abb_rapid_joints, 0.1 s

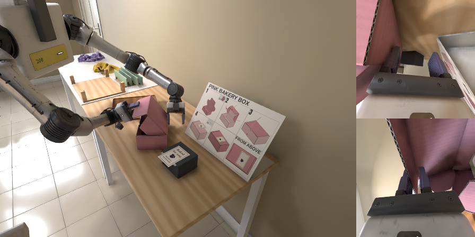R joints 50 12 -111 90 -67 -90 25, 470 52 948, 90 24 37, 36 10 -93, 19. L joints 53 21 -65 54 89 -54 -60, 650 111 848, 16 -59 -79, 97 26 0, 66. Torso joints 500. Base. Camera 876 -778 1449, -20 82 -53, 97 24 0
T_ROB_R: MoveAbsJ [50.3,11.8,-111.0,90.3,-66.9,-90.0,25.1], vmax, fine, tool0;
T_ROB_R: g_MoveTo 18.8;
T_ROB_L: MoveAbsJ [52.6,21.1,-64.5,54.3,89.2,-54.2,-59.9], vmax, fine, tool0;
T_ROB_L: g_MoveTo 66.0;
Set_torso [499.9];
Set_base [0.0,0.0,0.0];

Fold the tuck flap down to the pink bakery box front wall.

T_ROB_R: MoveAbsJ [49.9,13.0,-109.8,93.8,-61.6,-87.4,22.4], vmax, fine, tool0;
T_ROB_R: g_MoveTo 21.7;
T_ROB_L: MoveAbsJ [52.6,21.2,-64.5,54.6,89.1,-54.0,-59.7], vmax, fine, tool0;
T_ROB_L: g_MoveTo 66.4;
